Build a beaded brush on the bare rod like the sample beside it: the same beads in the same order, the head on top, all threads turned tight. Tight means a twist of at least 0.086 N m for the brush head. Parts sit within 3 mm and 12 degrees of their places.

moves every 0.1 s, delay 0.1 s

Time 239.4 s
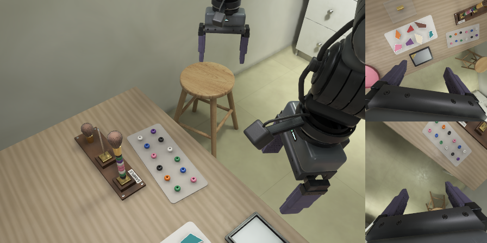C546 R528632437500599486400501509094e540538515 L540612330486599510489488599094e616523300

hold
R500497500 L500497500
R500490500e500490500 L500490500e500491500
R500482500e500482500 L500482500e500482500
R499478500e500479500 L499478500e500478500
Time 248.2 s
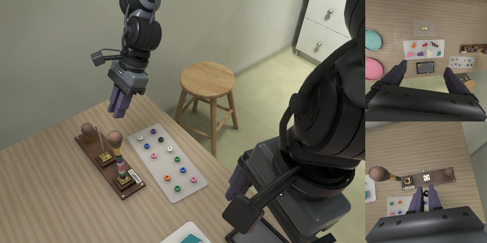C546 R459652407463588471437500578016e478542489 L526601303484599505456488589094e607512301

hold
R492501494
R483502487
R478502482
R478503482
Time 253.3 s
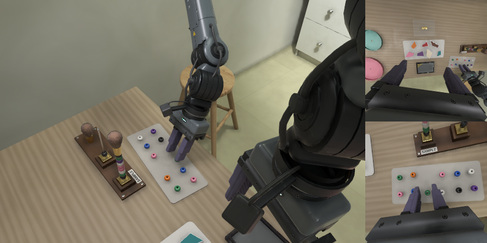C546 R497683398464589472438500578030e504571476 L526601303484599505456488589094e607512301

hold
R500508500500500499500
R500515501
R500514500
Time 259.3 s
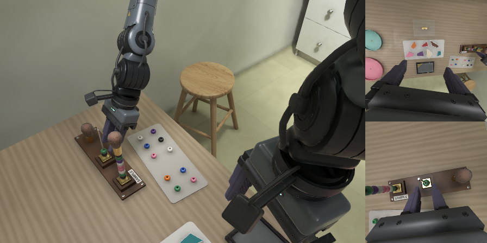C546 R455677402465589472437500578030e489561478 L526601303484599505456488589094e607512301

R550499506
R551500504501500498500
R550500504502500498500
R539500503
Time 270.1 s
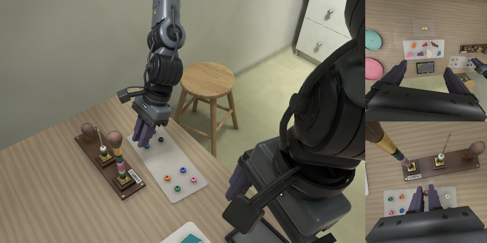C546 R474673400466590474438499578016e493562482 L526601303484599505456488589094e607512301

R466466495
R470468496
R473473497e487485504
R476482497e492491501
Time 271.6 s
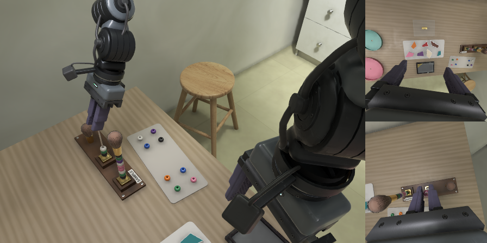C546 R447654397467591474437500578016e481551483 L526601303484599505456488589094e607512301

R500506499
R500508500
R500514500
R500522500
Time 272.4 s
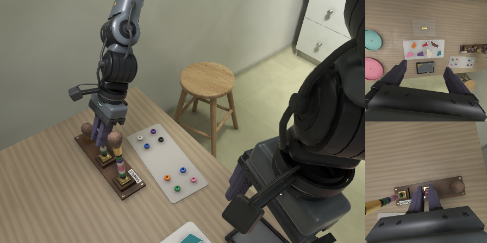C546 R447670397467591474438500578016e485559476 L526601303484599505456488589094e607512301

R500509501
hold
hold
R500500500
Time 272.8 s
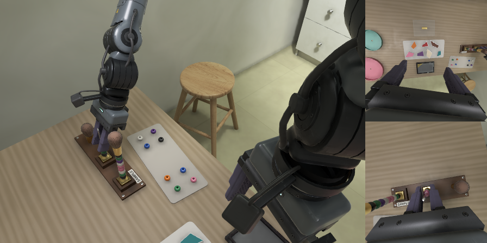C546 R448673397467591474437500578029e486561474 L526601303484599505456488589094e607512301

hold
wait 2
R509497507
R519494513
R529494513e507495519
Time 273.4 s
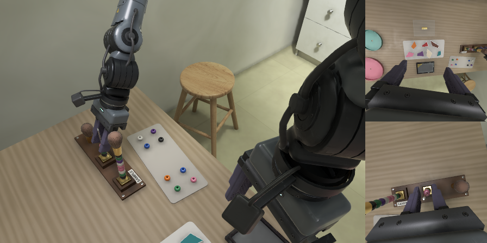C546 R449673398467591474437500578030e486561475 L526601302484599505456488589094e607512301

R536496504
R543500492
R546503483
R548505478
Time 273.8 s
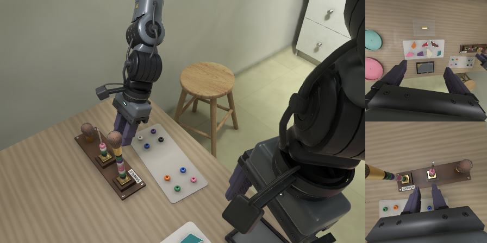C546 R464671400467591474437499578030e490560481 L526601303484599505456488589094e607512301

R548505478
R548504478e521518488
R548504479
R546505480
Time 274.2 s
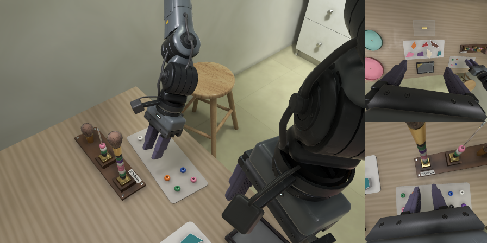C546 R485673390467591474437500578030e498568476 L526601303484599505456488589094e607512301

R542504481
R533504486
R524506490
R515511494
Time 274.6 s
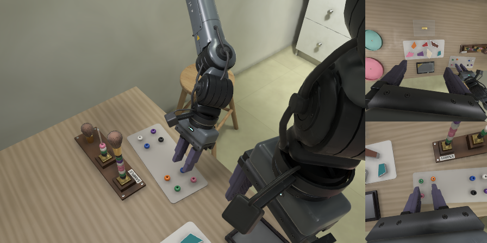C546 R503675382467591474437500578030e505574469 L526601303484599505456488589094e607512301

R510515497
R505516500
R503514501
R501509500
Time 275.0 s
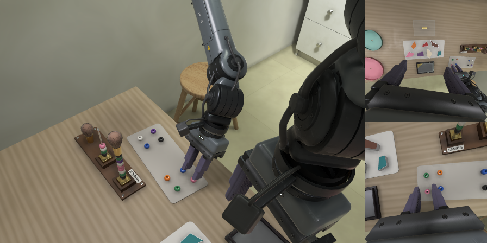C546 R508681381467591474437499578030e509577464 L526601303484599505456488589094e607512301

R500503500500500499500
hold
hold
R500508500
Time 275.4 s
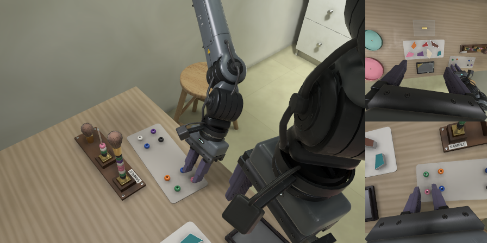C546 R508683381467591474437500578030e510578464 L526601303484599505456488589094e607512301

R500515500
R500514499
R501510500
hold
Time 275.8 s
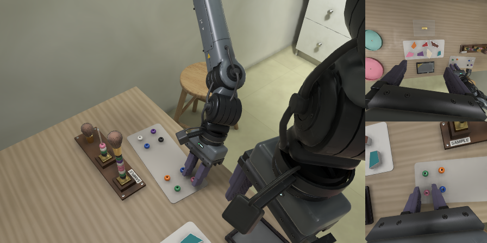C546 R508688381467591474438500578030e512579461 L526601303484599505456488589094e607512301

hold
R499500500
R499500500500500500483
hold
hold
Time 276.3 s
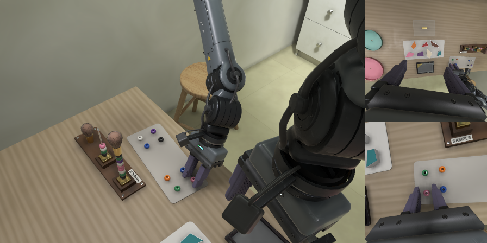C546 R508689381467591474437500578030e512579460 L526601303484599505456488589094e607512301

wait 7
R500500499
hold
hold
hold
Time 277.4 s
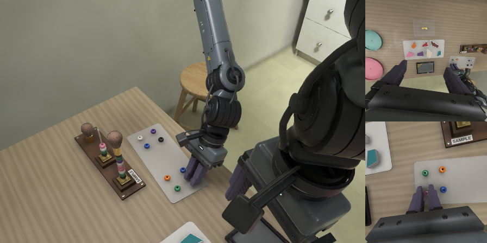C546 R508689381467591474437500578016e512579460 L526601303484599505456488589094e607512301

R499489500e499498508
R497477502
R486473508
R474474512
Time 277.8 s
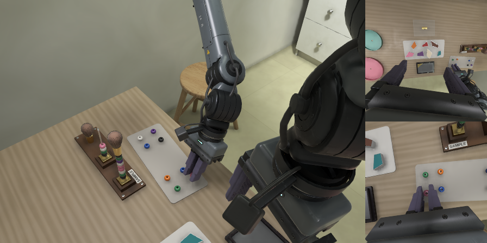C546 R507683381468591474437500578016e511578464 L526601303484599505456488589094e607512301

R464476516
R458479519
R456481520
R456481520e481478523
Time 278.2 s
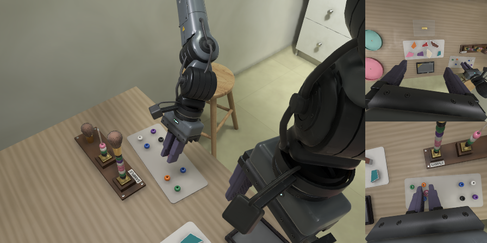C546 R491672389467591474437500578016e501570474 L526601303484599505456488589094e607512301

R456481520
R456481521
R456480520
R457480519
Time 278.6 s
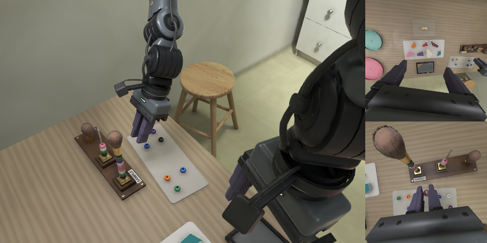C546 R472664398467591474437500578016e492560483 L526601303484598505456488589094e607512301

R458479512
R461478504
R470482494
R478489488
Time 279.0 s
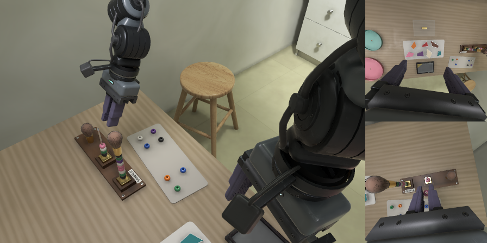C546 R454654402467591474437500578016e483550487 L526601303484598505456488589094e607512301

R484498486
R488504489
R494504494
hold
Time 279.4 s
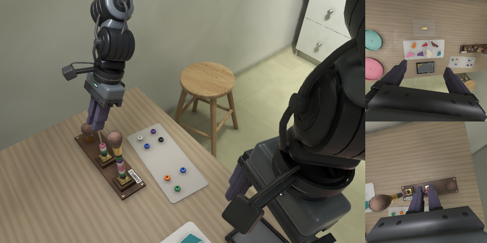C546 R447654397467591474437500578016e481551483 L526601303484599505456488589094e607512301

hold
hold
R500501501
R500503501
R500506501
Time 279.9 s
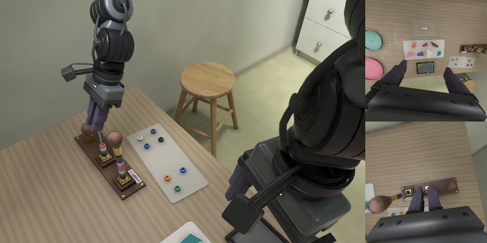C546 R447654397467591474437500578016e481551482 L526601303484599505456488589094e607512301

R500509500
R501513499e507510497
R501519500
R501524500
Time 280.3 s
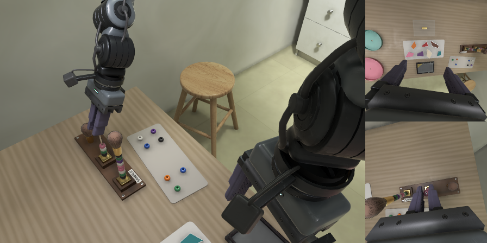C546 R448659397468591474437500578016e482554481 L526601303484599505456488589094e607512301

R499526500
R500522499
R500515500500500501514
R500507501
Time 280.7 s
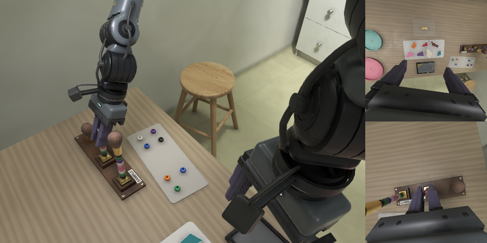C546 R448669397467591474437500578016e485560477 L526601303484599505456488589094e607512301

hold
R500500500
hold
hold
R508500506
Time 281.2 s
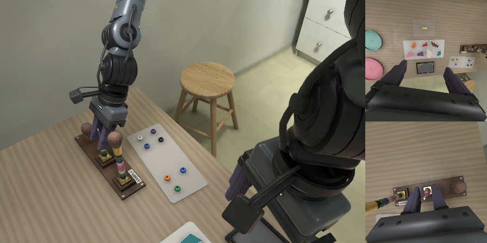C546 R447671397467591474437500578030e486561476 L526601303484599505456488589094e607512301

R517500514
R525503523
R528505526
R529508529499500500500e511494520
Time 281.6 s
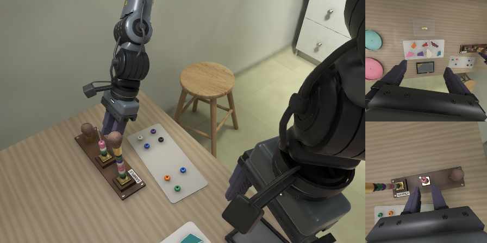C546 R456671404467591474437500578030e487559481 L526601303484599505456488589094e607512301

R528510530e513495518
R523511525e510498512
R516510516e508501507
R510512509
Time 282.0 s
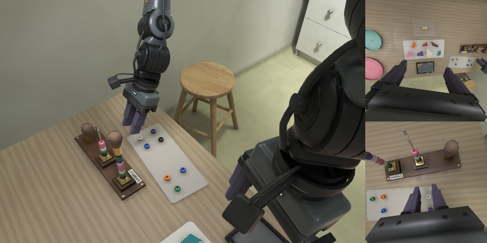C546 R466675415467590473437500578030e492556488 L526601303484599505456488589094e607512301

R506516505
R503516501
R502514500
R501508501
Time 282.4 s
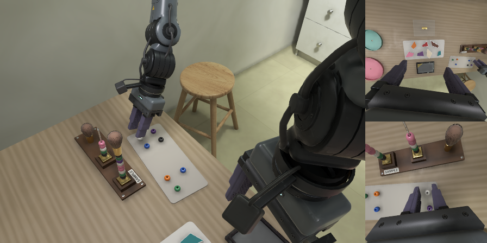C546 R469681417467590473437500578030e495560487 L526601303484599505456488589094e607512301

hold
R500500500
R500500500
R500501500
R500508500
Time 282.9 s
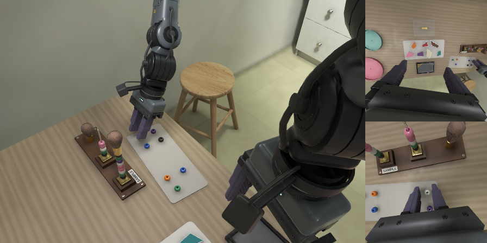C546 R469683417467590473437500578030e496561486 L526601303484599505456488589094e607512301

R500515500
R501514500
R500509500
hold
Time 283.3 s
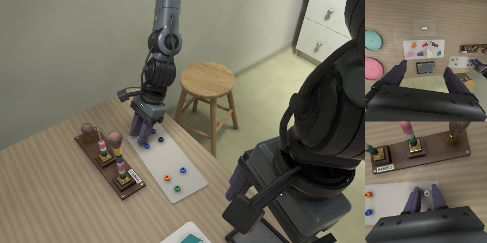C546 R469688417467590473438500578030e498564483 L526601303484599505456488589094e607512301

hold
R500500499
R500500500500500500483
R500500500
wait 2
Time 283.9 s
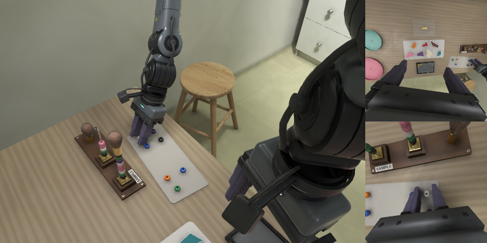C546 R469689417467590473437500578030e498565482 L526601303484599505456488589094e607512301

hold
hold
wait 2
R499488499
R497474498
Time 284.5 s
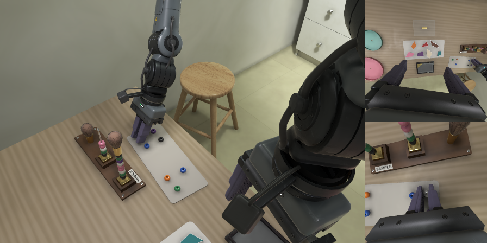C546 R469689417467590473437500578016e498565482 L526601303484599505456488589094e607512301

R490465493
R484461485
R479458479
R475458476e481483502
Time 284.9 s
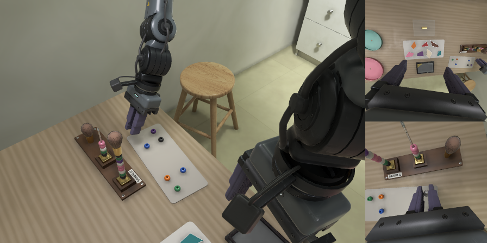C546 R466675414467590473437500578016e491557488 L526601303484599505456488589094e607512301

R474459476e483486499
R476463478
R479472480
R482484483
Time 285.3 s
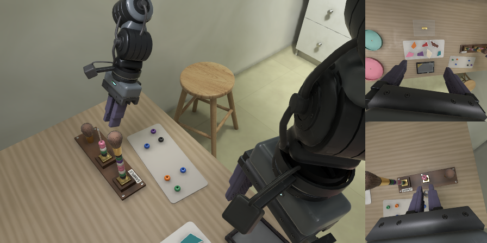C546 R455657404467590473437500578016e483550488 L526601303484599505456488589094e607512301

R486495486
R488502488
R493504493
R498502498
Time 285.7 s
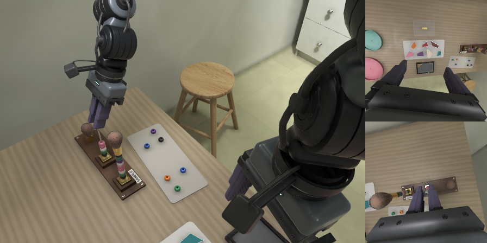C546 R448653397467590473437500578016e481551483 L526601303484599505456488589094e607512301

hold
hold
R500502500
R500504501
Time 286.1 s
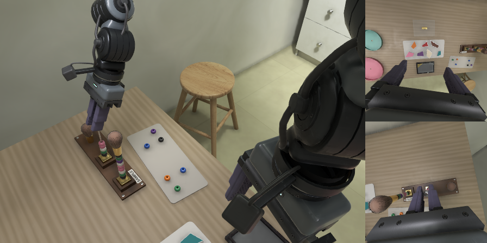C546 R447654397467590473437500578016e481551483 L526601303484599505456488589094e607512301

R500506501
R500508500
R500512499
R500516500
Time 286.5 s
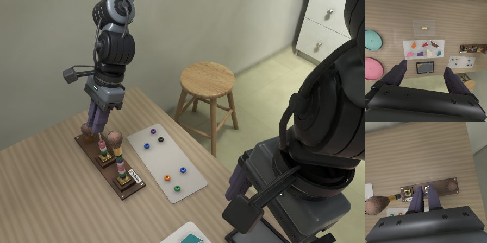C546 R447656397467590473437500578016e482553482 L526601303484599505456488589094e607512301

R500519500
R500520500
R500517500
R500512500500500500514
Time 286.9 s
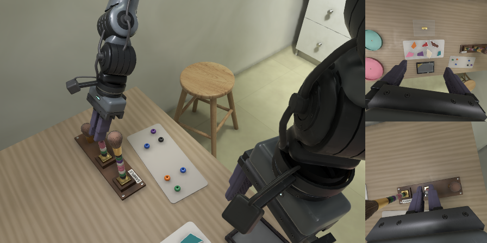C546 R447664397467590473437500578016e484557479 L526601303484599505456488589094e607512301

R500506500
R500502500
hold
hold
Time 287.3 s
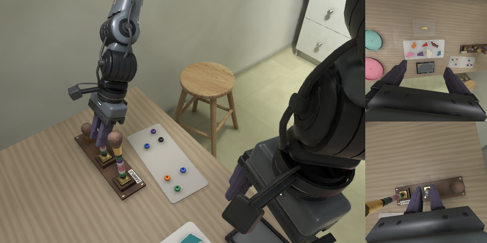C546 R447668397467590473437500578022e485559477 L526601303484599505456488589094e607512301

hold
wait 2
R508500507
R518500514
R526503522e508494518
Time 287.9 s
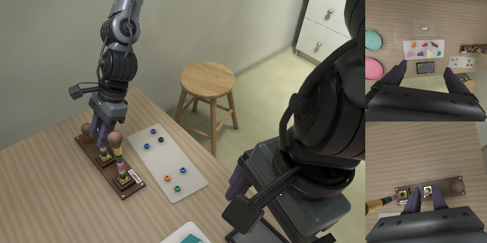C546 R449668398467590473437500578030e485558478 L526601302484599505456488589094e607512301

R530505526e510494520
R533508531501500500500e510493520
R534511533e511494518
R534512532
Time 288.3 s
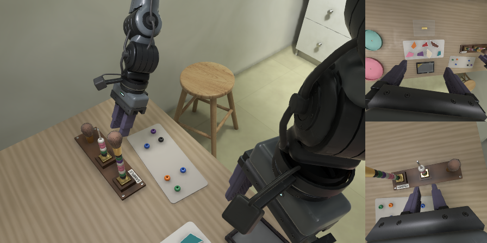C546 R461670409467591474437500578030e489555487 L526601303484599505456488589094e607512301

R532511530500500499500
R524510523
R516510516
R511513508
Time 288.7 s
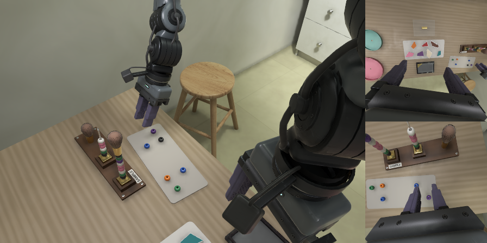C546 R475675422468591474437500578030e493554492 L526601303484599505456488589094e607512301

R508516505
R504516502
R502514500
R501509500
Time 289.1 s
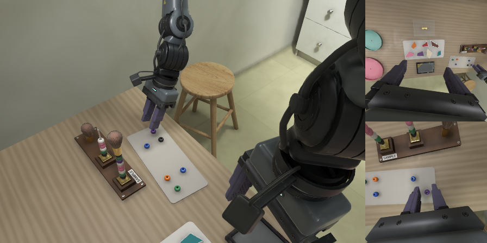C546 R478681425468591474437500578030e497557491 L526601303484599505456488589094e607512301

R501503500
hold
hold
R500508500
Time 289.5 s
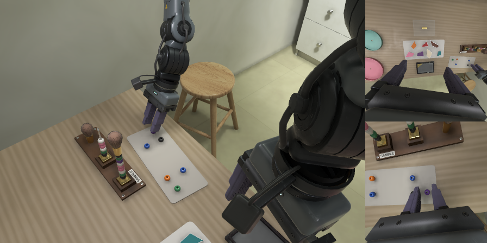C546 R479683425468591474437500578030e498559490 L526601303484599505456488589094e607512301

R500515500
R501514500501500500500
R500509501
R499504501
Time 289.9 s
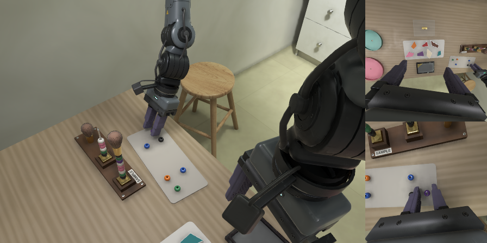C546 R479688424468591474437500578030e500562488 L526601303484599505456488589094e607512301

R500501500
hold
R500500500500500500483
hold
hold
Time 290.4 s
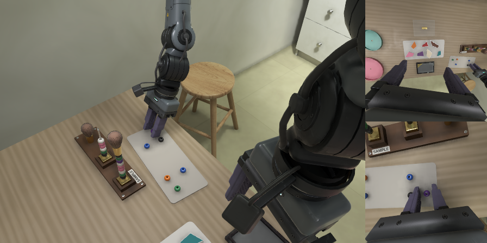C546 R479689425468591475437500578030e500563487 L526601303484599505456488589094e607512301

hold
hold
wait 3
R499488500
R497476498
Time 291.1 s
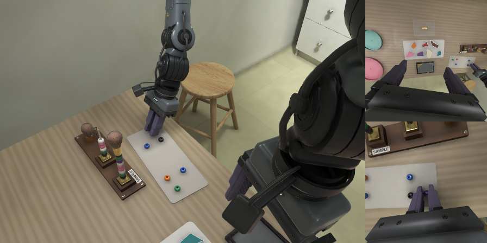C546 R479689425468591475437500578016e500563487 L526601303484599505456488589094e607512301

R489469492
R482467483e483483507
R474465476e481485502
R471466474e480486498
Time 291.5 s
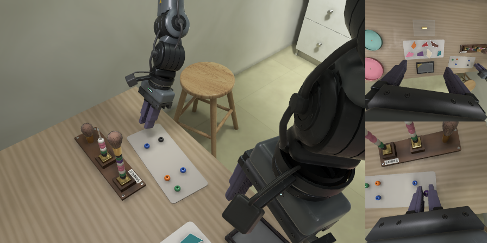C546 R474677421468591475437500578016e494555491 L526601303484599505456488589094e607512301

R468466472
R468467471
R470469473
R474473476
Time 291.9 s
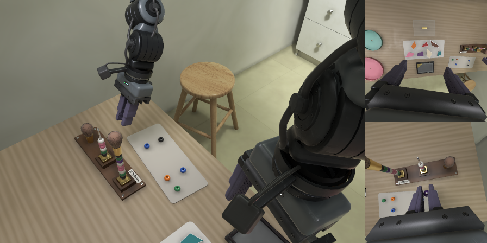C546 R461662409468591475437499578016e485550489 L526601303484599505456488589094e607512301

R478482480
R482490483
R485498486
R488503489
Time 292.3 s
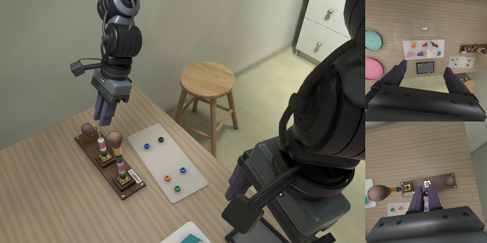C546 R451653400468591475437500578016e480549485 L526601303484599505456488589094e607512301

R493504494
hold
hold
hold
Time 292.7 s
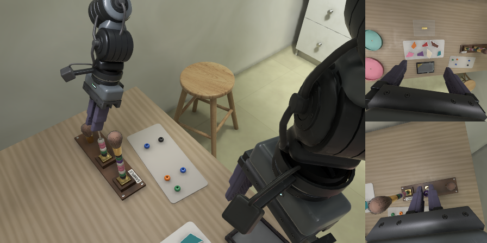C546 R447654397468591475437500578016e480551482 L526601303484599505456488589094e607512301

R500501500
R500503500
R500506500
R501509500
